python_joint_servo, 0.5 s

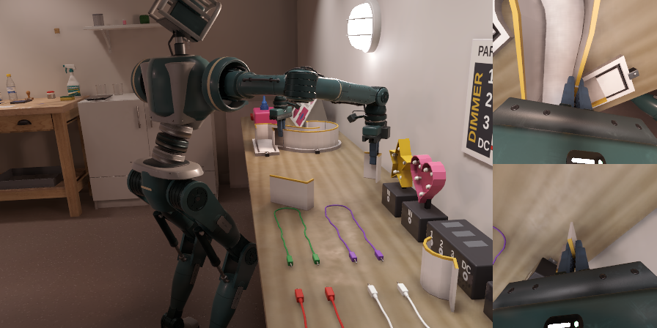R joints 75 101 -87 89 -87 78 -112, 297 -618 96, 0 0 -100, 99 17 0, 5. L joints 83 -3 -94 53 87 -83 -34, 539 -42 71, 0 0 -100, -100 0 0, 5. Torso joints 358. Base. Camera -937 -1223 494, 69 66 -28, 68 -73 -5
right.servo_j([1.300, 1.760, -1.511, 1.558, -1.521, 1.362, -1.948])
right.gripper.move(0.005)
left.servo_j([1.453, -0.048, -1.634, 0.924, 1.513, -1.454, -0.591])
left.gripper.move(0.005)
torso.move(0.358)
base.move(0.000, 0.000, 0.000)

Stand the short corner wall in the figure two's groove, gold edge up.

right.servo_j([1.319, 1.773, -1.438, 1.568, -1.524, 1.456, -1.947])
right.gripper.move(0.007)
left.servo_j([1.451, -0.049, -1.635, 0.922, 1.513, -1.453, -0.592])
left.gripper.move(0.007)
